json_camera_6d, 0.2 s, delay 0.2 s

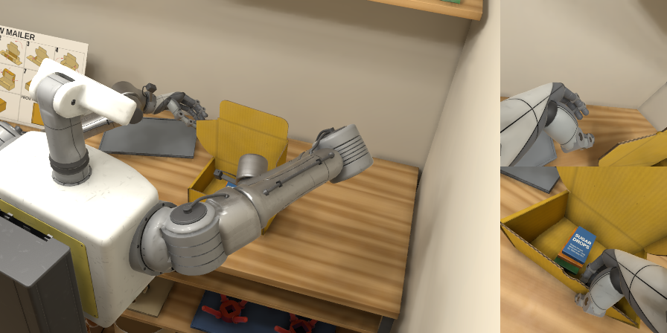R -27 153 1770, -24 89 40, 30 -32 90, 5, tips 16 36 132, 23 56 131, 6 58 130, -11 59 129. L -155 -140 1879, 77 62 14, -31 57 -76, 37, tips 14 -24 134, 25 -77 136, 6 -77 136, -11 -78 131. Base. Camera 2111, 6 -74 -67
{"right": {"position": [-0.027, 0.153, 1.770], "rotation": [-0.922, -0.338, 0.187, 0.300, -0.319, 0.899], "gripper": 0.005, "thumb": [0.016, 0.036, 0.132], "index": [0.023, 0.056, 0.131], "middle": [0.006, 0.058, 0.130], "ring": [-0.011, 0.059, 0.129]}, "left": {"position": [-0.155, -0.140, 1.879], "rotation": [0.550, -0.545, -0.632, -0.312, 0.568, -0.761], "gripper": 0.037, "thumb": [0.014, -0.024, 0.134], "index": [0.025, -0.077, 0.136], "middle": [0.006, -0.077, 0.136], "ring": [-0.011, -0.078, 0.131]}, "base": [0.000, 0.000, 0.000]}

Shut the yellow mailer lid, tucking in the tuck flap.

{"right": {"position": [-0.026, 0.165, 1.778], "rotation": [-0.917, -0.351, 0.189, 0.299, -0.292, 0.908], "gripper": 0.000, "thumb": [0.017, 0.055, 0.126], "index": [0.024, 0.057, 0.131], "middle": [0.006, 0.063, 0.133], "ring": [-0.011, 0.065, 0.132]}, "left": {"position": [-0.134, -0.109, 1.847], "rotation": [0.554, -0.542, -0.632, -0.309, 0.572, -0.760], "gripper": 0.041, "thumb": [0.014, -0.022, 0.134], "index": [0.025, -0.078, 0.136], "middle": [0.006, -0.078, 0.136], "ring": [-0.011, -0.079, 0.131]}, "base": [0.000, 0.000, 0.000]}
